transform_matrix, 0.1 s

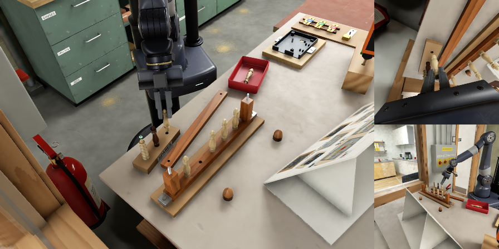R 467 -118 1014, 44 -13 -89, 27 96 -1, 13. Camera 1033 -223 1561, -67 19 -72, 34 94 -7
matrix: -0.857 0.271 0.439 0.467 0.238 0.962 -0.132 -0.118 -0.458 -0.008 -0.889 1.014; gripper: 0.013

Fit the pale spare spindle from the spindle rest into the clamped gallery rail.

matrix: -0.865 0.238 0.443 0.496 0.207 0.971 -0.116 -0.109 -0.458 -0.009 -0.889 1.022; gripper: 0.000
